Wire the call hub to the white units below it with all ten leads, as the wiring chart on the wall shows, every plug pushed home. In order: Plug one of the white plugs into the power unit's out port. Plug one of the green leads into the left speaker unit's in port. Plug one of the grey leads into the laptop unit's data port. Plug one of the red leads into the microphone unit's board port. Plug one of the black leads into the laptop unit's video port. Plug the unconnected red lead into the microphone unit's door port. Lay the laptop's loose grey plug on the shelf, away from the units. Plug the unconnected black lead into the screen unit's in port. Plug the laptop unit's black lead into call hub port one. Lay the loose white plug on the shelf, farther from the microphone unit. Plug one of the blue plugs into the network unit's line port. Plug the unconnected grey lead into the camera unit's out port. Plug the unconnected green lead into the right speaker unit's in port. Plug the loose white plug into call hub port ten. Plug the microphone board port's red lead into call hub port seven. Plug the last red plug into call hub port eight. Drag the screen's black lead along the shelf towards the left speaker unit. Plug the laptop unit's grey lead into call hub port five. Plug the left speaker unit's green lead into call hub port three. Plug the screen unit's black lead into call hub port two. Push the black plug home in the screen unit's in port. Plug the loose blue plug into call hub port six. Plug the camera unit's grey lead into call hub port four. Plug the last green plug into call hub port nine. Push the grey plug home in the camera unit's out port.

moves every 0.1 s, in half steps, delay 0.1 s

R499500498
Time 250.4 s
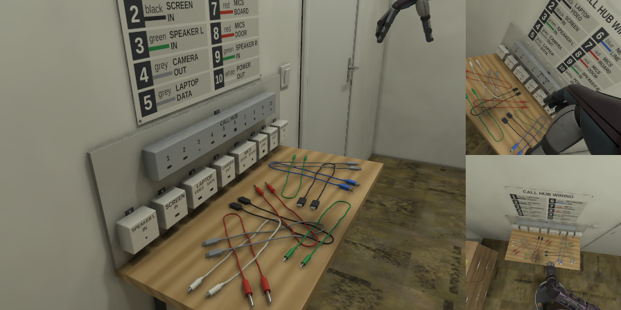C524 R595524453500600500408500539081t513490603i518589604m503590605r489590602l476588586e670499481

Rm500499500
Ri498500500m500484499r500491501l500498501
Ri496500500m500463488r500464495l502480506
Ri496500500m501454468r502447472l505455497
Rm502466464r502459456l506450473
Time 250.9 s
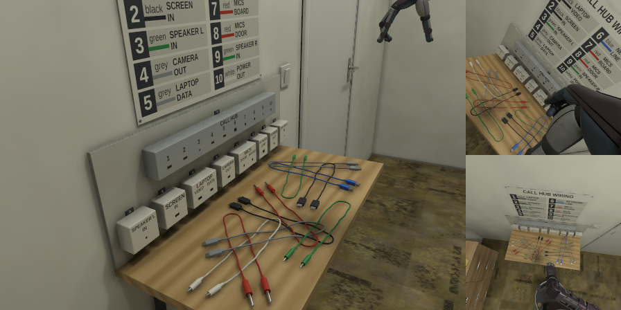C524 R595524453500600500408500539072t513490603i515589604m503560598r489563601l478574591e670499481

Rm501486475r502482464l503470461
Rl502491470
Rm500499495r500500496l500500487
Rt500501500i499498500m500500496r500501496
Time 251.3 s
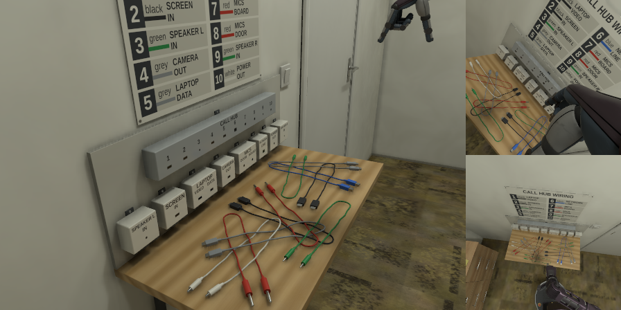C524 R595524453500600500408500539060t513489603i513588604m505537566r492533559l482532553e670499481

R495506498t500511501i499488501
R488516499t500516501i500488501
R479530499t500514501i500490500
R471540500t500512500i500491499
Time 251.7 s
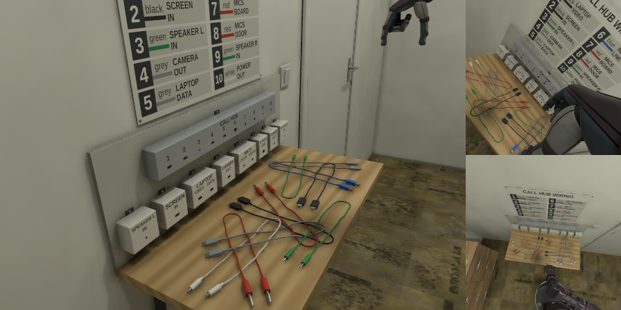C524 R594525453500600500408500539045t513500604i513576606m505537563r491534556l482532551e670500481

R470540501t500513500i500490500
R474534501t500512500i500489500
R484522499t500510500i500488500
Rt500509500i500487500
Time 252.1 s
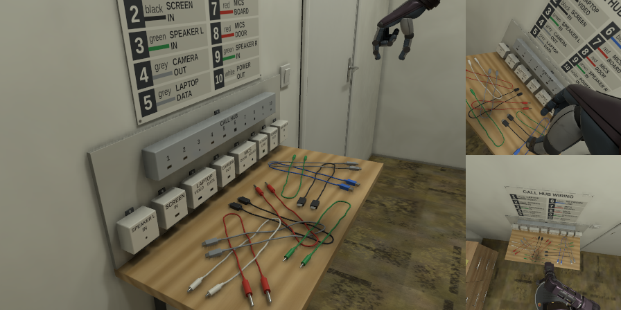C524 R588533453500600500408500539021t513517605i513563606m505537563r492534555l482532551e666501482

Rt500509500i500494500
Rt500504500i500495500
Rt500504500
Rt500508498i501489497m500500499r500500499l501501499
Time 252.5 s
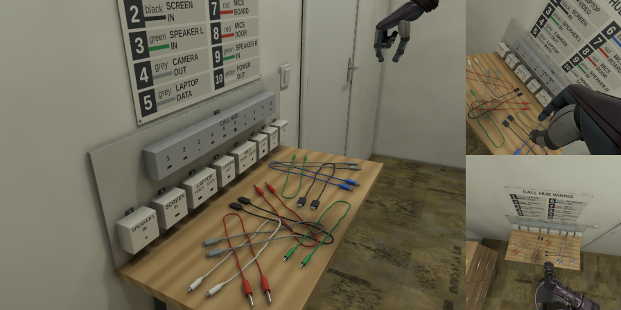C524 R587534453500600500408500539008t513525605i513553606m505537563r492534555l482532551e665501482

Rt500502500i500499500m501500500r500499500
Ri500502500r500500501
R500500496
hold
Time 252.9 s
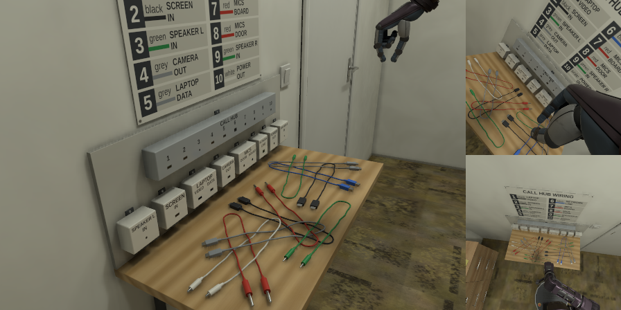C524 R587534453500600500408500539003t513528605i513551605m506537563r492534556l482533550e665501482

hold
Rr500500499
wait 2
R489506501
R469522506499498503500e473512513
R441544510497496504500e450522521
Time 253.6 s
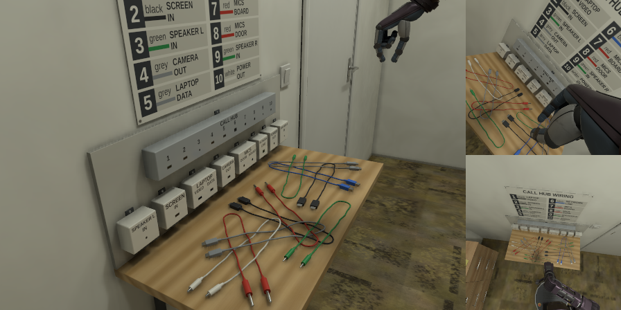C524 R587534453500600500408500539004t513527605i513552605m506537563r492534555l482533550e664501482

R416570514494494505500e433534527
R397596511492492506500e416548529
R393618507490488507500e407564533
R394636500488484508500e404580535
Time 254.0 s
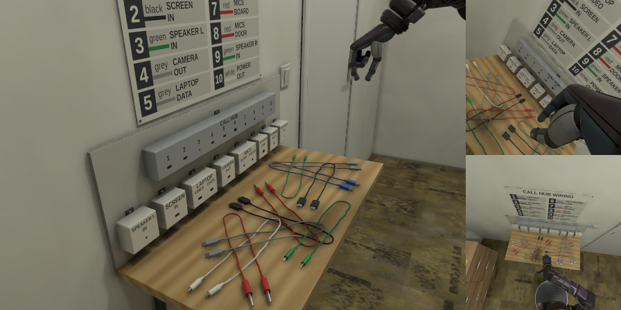C524 R572547456497600496406499535004t513527605i513552605m506537563r492534555l482533550e652508487

R403652491486482507500e405592534
R420656481484480508500e414598530
R439656474483480506500e428600525
R461638470482482504500e443592520
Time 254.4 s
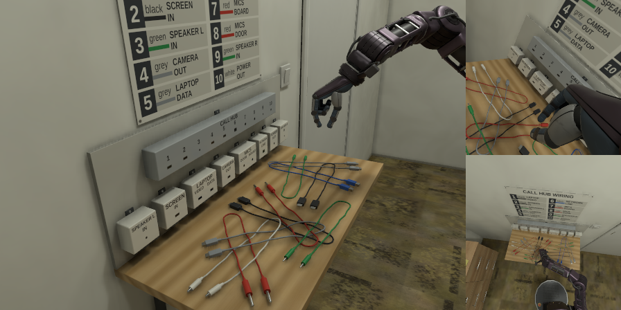C524 R552576454494599486403498524004t513527605i513552605m506537563r492534555l482533550e633526493

R476616469484484503500e456580514
R490584474488488503500e471558509
R498550481494492501500
R500520491
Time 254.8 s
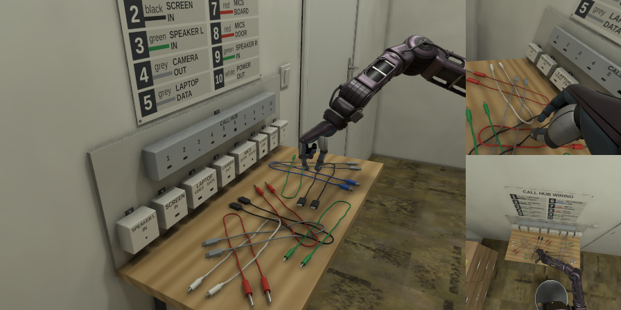C524 R545600449495597475401498513004t513527605i513552605m506537563r492534555l482533550e623542496

hold
hold
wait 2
B500502498
B500509491
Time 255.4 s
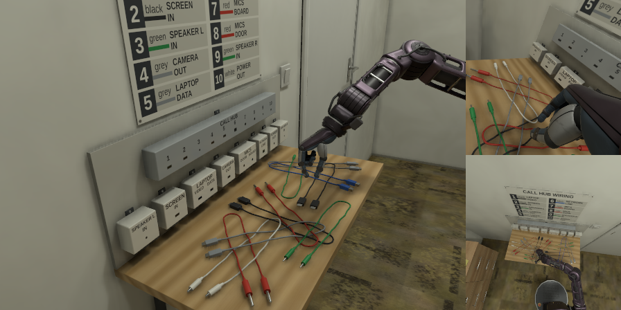C524 R545603448495597474401498512004t513527605i513552605m506537563r492534555l482533550e623544497

B501519480
B501530469
B502540459
B503550450
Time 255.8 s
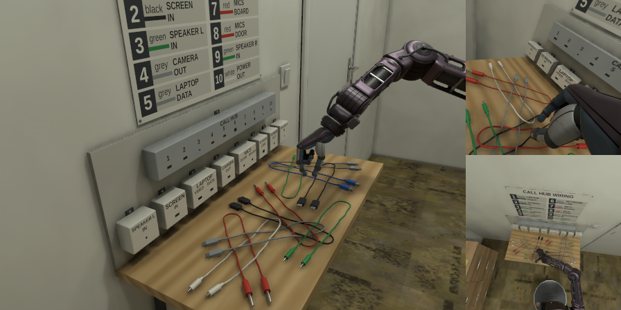C524 R544603449494596474401498517004t513527605i513552605m506537563r492534555l482533550e623544494

B504557442
B505562435
B506568429
B506571426
